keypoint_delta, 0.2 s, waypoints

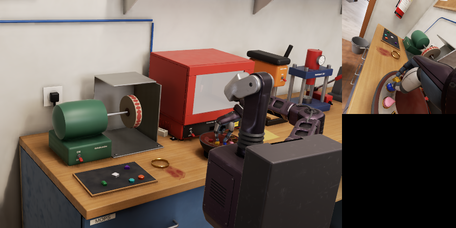R 247 631 1564, -12 99 -8, -98 -13 -13, 8, tips 12 25 104, 13 54 106, 5 37 62, -8 34 55, -18 32 50. Base. Camera 733, 3 33 94, 100 -8 0

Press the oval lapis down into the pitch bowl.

R486490501512501493490498493t503490502i500504500m500500500r500500500l501500500 B500500501
